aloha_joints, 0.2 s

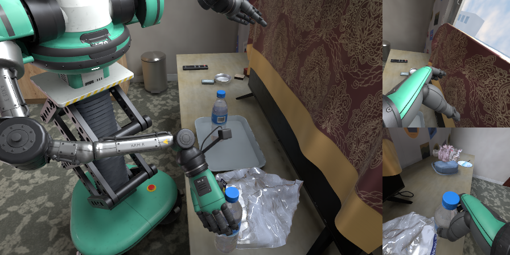R joints 59 20 -76 82 8 -70 122, 611 -20 141, 32 35 -88, 74 -67 0, 55, tips 15 14 124, 21 84 125, 4 84 125, -13 79 121, -27 80 109. L joints 16 131 -9 144 63 -99 -157, 373 471 479, 67 53 -52, 62 -78 0, 96, tips 15 12 123, 21 -106 124, 4 -106 125, -13 -107 122, -28 -104 102. Torso joints 207. Camera 789 -371 695, -53 61 -60, 76 65 0
[0.274, 2.293, -0.161, 2.510, 1.108, -1.728, -2.749, 1.00, 0.015, 0.012, 0.123, 0.021, -0.106, 0.124, 0.004, -0.106, 0.125, -0.013, -0.107, 0.122, -0.028, -0.104, 0.102, 1.033, 0.356, -1.332, 1.438, 0.139, -1.230, 2.135, 0.57, 0.015, 0.014, 0.124, 0.021, 0.084, 0.125, 0.004, 0.084, 0.125, -0.013, 0.079, 0.121, -0.027, 0.080, 0.109, 0.207]

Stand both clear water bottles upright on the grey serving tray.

[0.280, 2.294, -0.165, 2.514, 1.107, -1.727, -2.748, 1.00, 0.015, 0.012, 0.123, 0.021, -0.106, 0.124, 0.004, -0.106, 0.125, -0.013, -0.107, 0.122, -0.028, -0.104, 0.102, 1.045, 0.371, -1.313, 1.486, 0.154, -1.268, 2.117, 0.42, 0.019, 0.054, 0.112, 0.020, 0.057, 0.120, 0.004, 0.069, 0.122, -0.013, 0.076, 0.121, -0.027, 0.078, 0.109, 0.207]
